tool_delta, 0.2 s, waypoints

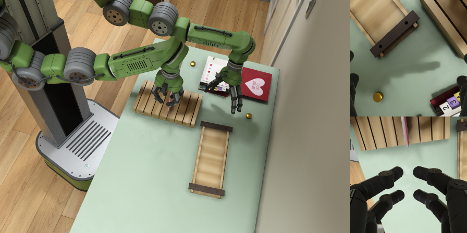R 26 1001 684, -4 100 1, 92 4 -38, 12, tips 19 -14 147, 18 14 147, -18 14 146, -18 -14 146. L 257 1121 768, -17 91 -38, -60 21 77, 126, tips 19 80 144, 18 -80 143, -18 -80 143, -18 79 144. Base. Camera 1219, 5 85 52, 100 -6 0

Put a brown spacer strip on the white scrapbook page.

R500500499500500500499i500500500m500500500r500500500 L523475530507503461500t500500500i500500500m500500500r500500500 B500500500
